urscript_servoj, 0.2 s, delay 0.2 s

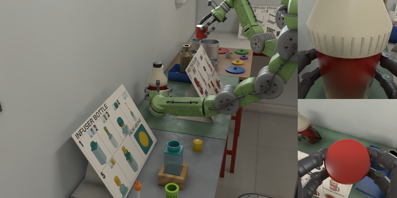R joints 45 -4 85 56 100 -142 103, 522 -407 357, 65 28 -71, 39 -92 0, 53, tips 19 -34 146, 18 35 146, -18 35 146, -18 -34 146. L joints -4 21 23 37 105 -75 15, 667 -64 109, 36 -91 -18, -93 -37 0, 84, tips 18 51 147, 18 -49 146, -18 -49 146, -18 50 146. Torso joints 711. Base. Camera 158 1351 815, 33 -83 -45, -93 -36 -2
servoj([0.7859, -0.0750, 1.4864, 0.9807, 1.7418, -2.4826, 1.8041]) # right
rq_move(149) # right
set_thumb([0.019, -0.034, 0.146]) # right
set_index([0.018, 0.035, 0.146]) # right
set_middle([-0.018, 0.035, 0.146]) # right
set_ring([-0.018, -0.034, 0.146]) # right
servoj([-0.0626, 0.3589, 0.3975, 0.6446, 1.8244, -1.3085, 0.2605]) # left
rq_move(86) # left
set_thumb([0.018, 0.051, 0.147]) # left
set_index([0.018, -0.049, 0.146]) # left
set_middle([-0.018, -0.049, 0.146]) # left
set_ring([-0.018, 0.050, 0.146]) # left
set_torso([0.711])
set_base([0.000, 0.000, 0.0000])

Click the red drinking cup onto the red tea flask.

servoj([0.5381, -0.0080, 1.4670, 0.9838, 1.5873, -2.4066, 1.8809]) # right
rq_move(178) # right
set_thumb([0.018, -0.002, 0.135]) # right
set_index([0.018, -0.013, 0.125]) # right
set_middle([-0.018, -0.013, 0.125]) # right
set_ring([-0.018, 0.013, 0.125]) # right
servoj([-0.0627, 0.3573, 0.3968, 0.6454, 1.8299, -1.3098, 0.2593]) # left
rq_move(115) # left
set_thumb([0.018, 0.007, 0.138]) # left
set_index([0.016, 0.008, 0.125]) # left
set_middle([-0.020, 0.010, 0.126]) # left
set_ring([-0.020, -0.011, 0.126]) # left
set_torso([0.710])
set_base([0.000, 0.000, -0.0001])
